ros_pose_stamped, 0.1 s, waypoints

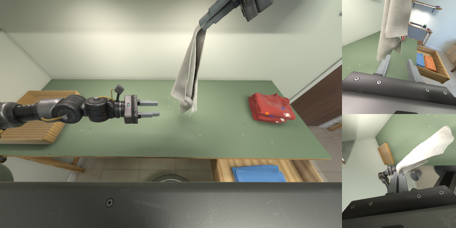R 475 -86 1284, 10 72 -69, -11 -68 -72, 3. L 418 65 1008, 20 -95 -24, -98 -21 0, 45. Base. Head 0 54. Camera 123 0 1384, 58 0 -81, 0 -100 0
right_pose: {position: {x: 0.4753, y: -0.0855, z: 1.2842}, orientation: {x: -0.916, y: 0.070, z: -0.023, w: 0.394}}
right_gripper: {position: 0.0027}
left_pose: {position: {x: 0.4178, y: 0.0646, z: 1.0083}, orientation: {x: 0.612, y: -0.495, z: 0.479, w: 0.389}}
left_gripper: {position: 0.0445}
base: {forward: 0.0000, left: 0.0000, turn_left: 0.000}
head: {pan: 0.001, tilt: 0.951}

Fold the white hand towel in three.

right_pose: {position: {x: 0.4771, y: -0.0855, z: 1.2840}, orientation: {x: -0.913, y: 0.090, z: -0.031, w: 0.397}}
right_gripper: {position: 0.0000}
left_pose: {position: {x: 0.4208, y: 0.0655, z: 1.0103}, orientation: {x: 0.613, y: -0.496, z: 0.478, w: 0.387}}
left_gripper: {position: 0.0505}
base: {forward: 0.0000, left: 0.0000, turn_left: 0.001}
head: {pan: 0.019, tilt: 0.940}
